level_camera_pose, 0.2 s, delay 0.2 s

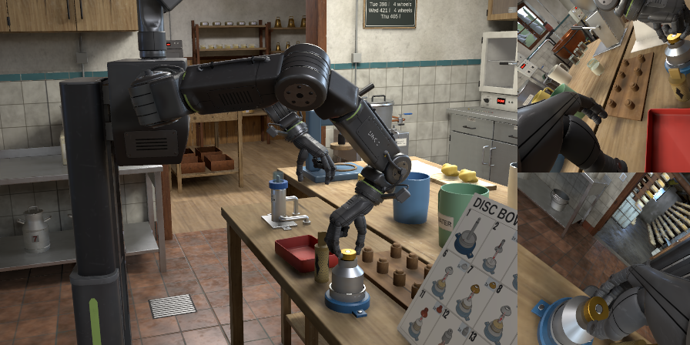R 178 427 1098, 1 100 0, -97 1 -23, 28, tips 11 17 105, 20 59 106, 5 58 106, -9 34 56, -18 33 50. L 137 344 1398, 0 100 0, -92 0 40, 60, tips 13 -3 104, 20 -76 105, 6 -75 105, -9 -34 55, -18 -32 50. Base. Camera 546, 0 23 97, 100 2 0
R544607524501600500403501477028t500500500i500500500m500500500r500500500l500500500 L534586599500600500408500540060t500500500i500500500m500500500r500500500l500500500 B500500500

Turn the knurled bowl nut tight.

R545607524500600500421500561012t502512497i498495498m500496498r500500497l501500498
